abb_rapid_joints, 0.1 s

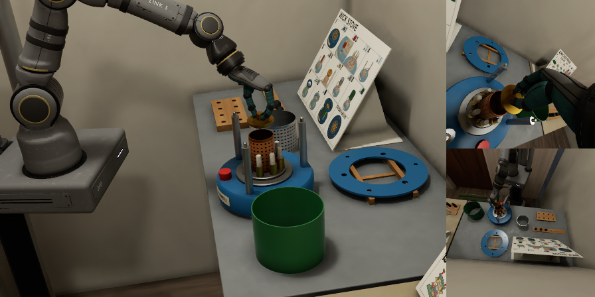R joints -17 16 -6 105 -35 32 59, 545 54 212, 0 0 -100, 93 -36 0, 8, tips 12 28 104, 20 49 104, 5 50 105. Torso joints 567. Base. Camera 679 -1088 734, -17 87 -46, 98 14 -10
MoveAbsJ [-16.9,16.2,-5.7,104.7,-35.1,31.9,58.5], vmax, fine, tool0;
g_MoveTo 8.2;
Set_thumb [12.5,28.3,104.3];
Set_index [20.1,48.5,104.5];
Set_middle [5.3,49.8,105.1];
Set_torso [566.6];
Set_base [0.0,0.0,0.0];

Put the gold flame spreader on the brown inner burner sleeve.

MoveAbsJ [-17.1,16.7,-5.5,105.2,-35.2,30.5,58.8], vmax, fine, tool0;
g_MoveTo 0.0;
Set_thumb [13.1,41.7,100.1];
Set_index [19.0,44.1,103.2];
Set_middle [4.9,40.9,101.1];
